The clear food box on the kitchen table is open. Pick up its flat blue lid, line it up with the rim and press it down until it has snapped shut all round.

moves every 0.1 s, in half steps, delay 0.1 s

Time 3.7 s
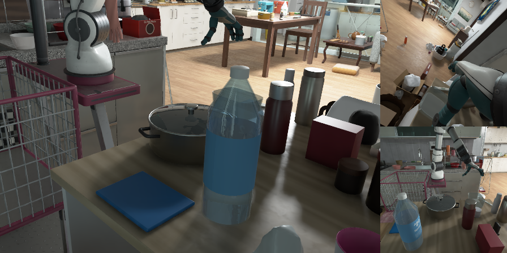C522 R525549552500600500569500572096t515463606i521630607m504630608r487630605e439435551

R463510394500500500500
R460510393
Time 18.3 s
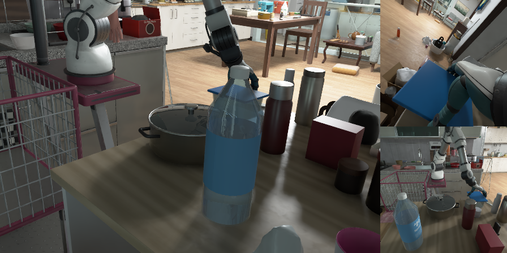C522 R546589555499600502573499568096t517473615i521619617m504619618r488619615e480455542

hold
hold
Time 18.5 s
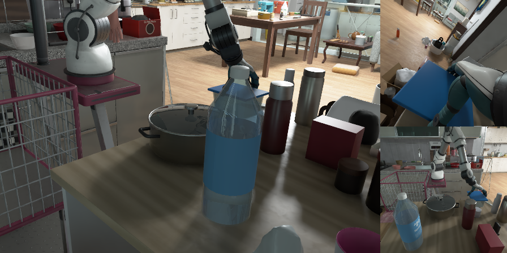C522 R546588555499600502573499568096t517473615i521619617m504619618r488619615e480455542

R497502499
R497506499
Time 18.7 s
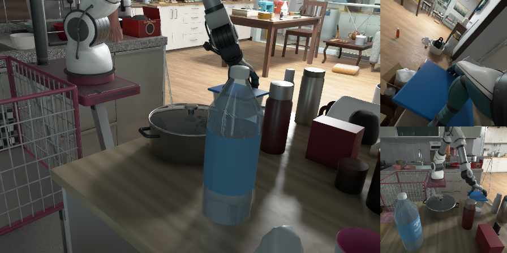C522 R546589555499600503573499568096t517473615i521619617m504619618r488619615e480455542

R497508499
R498504501t499505502i500492503m500496501
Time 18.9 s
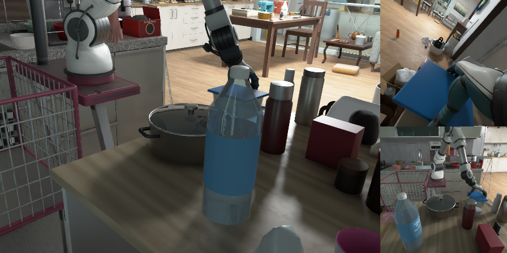C522 R546590555499600503573499568096t517473615i521619617m504619618r488619615e481456541

R498502501t500502501i500497501m500499500r500499500
Rt500499499i500501499m500501499r500501499
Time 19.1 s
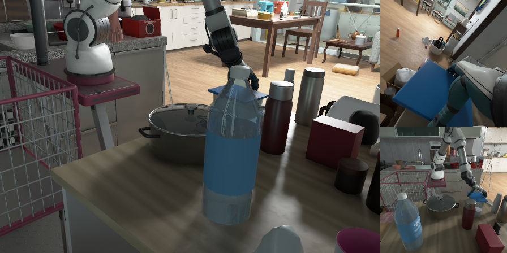C522 R546590555499600502573499568096t517473615i521620616m504619618r488619614e481456541

Rt500496497i500503498m500503497r500503498
Rt500495496i500504497m500504496r500505496
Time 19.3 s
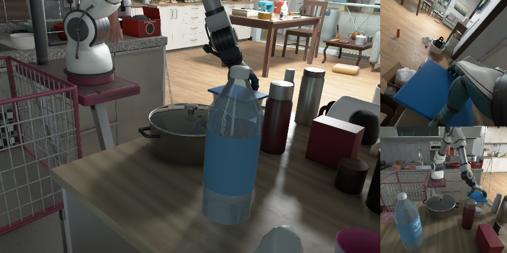C522 R546590555499600502573499568096t517471613i521622615m504621617r487621613e481456541

Rt499492492i500511489m500511490r500508493
Rt499495495i500508492m500509493r500508493
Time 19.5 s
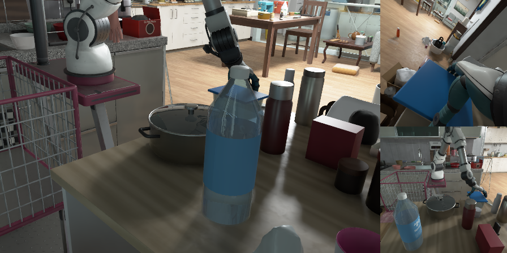C522 R546590555499600502573499568096t517466609i521627611m504626612r487625610e481456541

Rt499497497i500504496m500505496r500506495
R497494499
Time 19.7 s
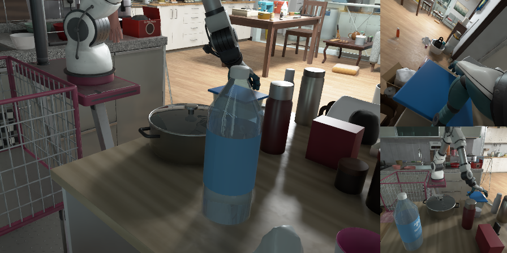C522 R546590555499600503573499568096t516464607i521631606m504631608r487630605e481456541

R496478500i500499501
R496458500
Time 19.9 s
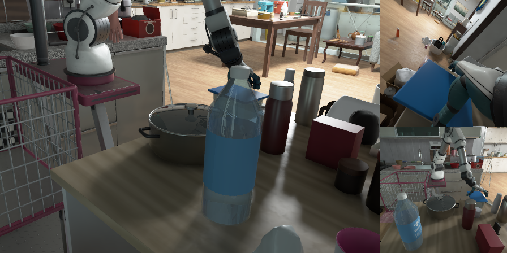C522 R546589555499600503573499568096t515464607i521631607m504631608r487631605e480455541

R498432501
R498414501
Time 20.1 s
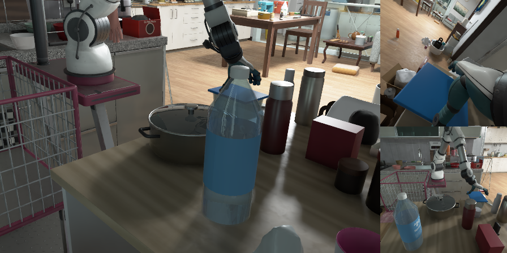C522 R546580555500600503573498568096t515464607i521630607m504631608r487631605e476452543

R497406499
R497410499
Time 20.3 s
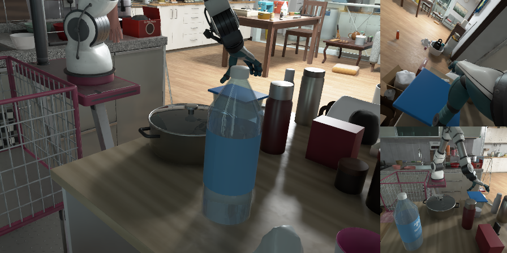C522 R546573555500600502573498568096t515464607i521630607m504631608r487631605e469447546

R498432501
R497454499
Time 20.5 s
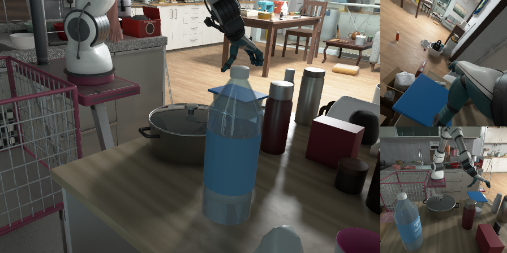C522 R546565555500600502573499568096t515464607i521630607m504631608r487631605e464444548

R497476499
hold
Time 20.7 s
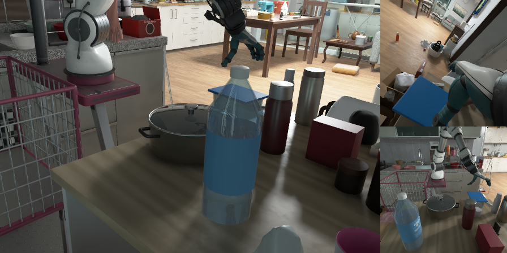C522 R546563555500600503573499568096t515464607i521630607m504631608r487631605e463443548

hold
hold
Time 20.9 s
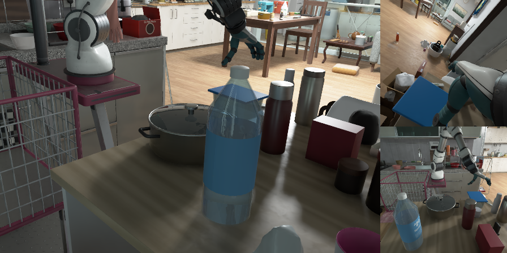C522 R546563555500600503573499568096t515464607i521630607m504631608r487631605e463443548

hold
hold
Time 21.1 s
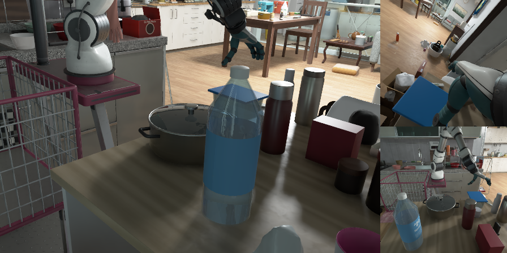C522 R546563555500600503573499568096t515464607i521630607m504631608r487631605e463443548

hold
hold
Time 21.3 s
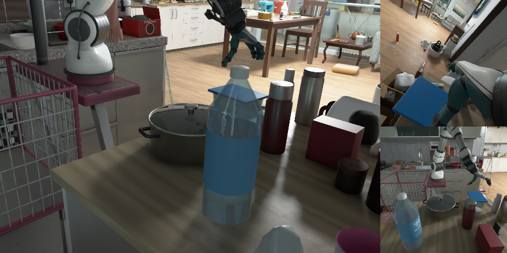C522 R546563555500600503573499568096t515464607i521630607m504631608r487631605e463443548

hold
hold
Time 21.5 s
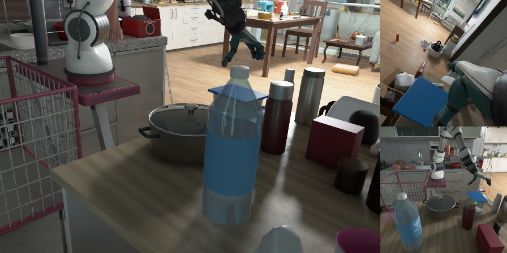C522 R546563555500600503573499568096t515464607i521630607m504631608r487631605e463443548

done
